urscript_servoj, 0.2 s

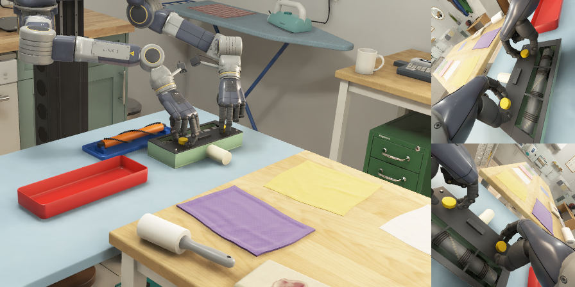R joints 27 93 -96 79 65 -60 53, 620 -85 65, 0 0 -100, 99 14 0, 31, tips 15 24 124, 24 70 125, 6 70 125, -10 40 65, -22 40 58. L joints 27 73 -68 73 66 -68 0, 618 77 65, 0 1 -100, -77 63 0, 32, tips 15 -23 124, 24 -70 125, 6 -70 126, -10 -41 66, -21 -40 59. Torso joints 527. Base. Camera 1862 -1254 768, -64 67 -38, 70 71 7
servoj([0.4637, 1.6178, -1.6770, 1.3783, 1.1292, -1.0448, 0.9313]) # right
rq_move(173) # right
set_thumb([0.015, 0.024, 0.124]) # right
set_index([0.024, 0.070, 0.125]) # right
set_middle([0.006, 0.070, 0.125]) # right
set_ring([-0.010, 0.040, 0.065]) # right
set_little([-0.022, 0.040, 0.058]) # right
servoj([0.4687, 1.2669, -1.1825, 1.2659, 1.1493, -1.1849, -0.0056]) # left
rq_move(171) # left
set_thumb([0.015, -0.023, 0.124]) # left
set_index([0.024, -0.070, 0.125]) # left
set_middle([0.006, -0.070, 0.126]) # left
set_ring([-0.010, -0.041, 0.066]) # left
set_little([-0.021, -0.040, 0.059]) # left
set_torso([0.527])
set_base([0.000, 0.000, 0.0000])

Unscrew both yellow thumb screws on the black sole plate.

servoj([0.3359, 1.6492, -1.7146, 1.3283, 1.0469, -1.2818, 1.3756]) # right
rq_move(174) # right
set_middle([0.006, 0.069, 0.125]) # right
set_ring([-0.010, 0.040, 0.066]) # right
set_little([-0.022, 0.040, 0.059]) # right
servoj([0.4181, 1.2889, -1.1083, 1.0663, 1.4273, -1.2656, -0.5788]) # left
rq_move(170) # left
set_index([0.024, -0.071, 0.125]) # left
set_little([-0.021, -0.039, 0.060]) # left
set_torso([0.526])
set_base([0.000, 0.000, -0.0002])
